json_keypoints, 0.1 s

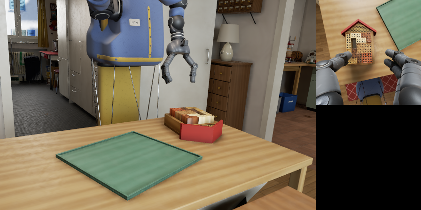R 692 -101 236, 36 -9 -93, -27 -96 -1, 94, tips 0 -59 176, 15 57 178, -15 58 178. Camera 1643 -868 405, -80 55 -24, 55 83 5
{"arm": {"points": [648.7, -90.2, 347.9, 706.7, -46.6, 236.7, 676.4, -156.3, 236.1], "thumb": [0.0, -58.9, 176.5], "index": [15.2, 57.1, 178.1], "middle": [-15.2, 57.8, 178.0]}}

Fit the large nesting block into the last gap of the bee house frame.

{"done": true}
